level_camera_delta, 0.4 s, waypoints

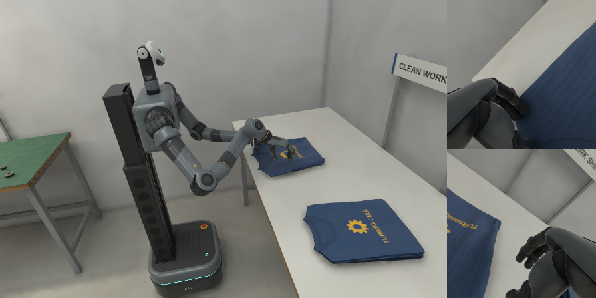R 212 725 1107, 14 99 0, 99 -14 -3, 44, tips 17 16 124, 26 77 125, 6 77 125, -15 77 121. L 115 824 1390, 0 100 3, -16 3 -99, 40, tips 17 -18 124, 26 -75 125, 6 -75 125, -15 -75 121. Base. Camera 1655, -5 51 86, 99 11 0

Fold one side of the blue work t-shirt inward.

R500500500500500500499t500499500i500500500m500500499r500500500 L503505496502499500501t500500500i500500500m500500500r500501500 B500500500
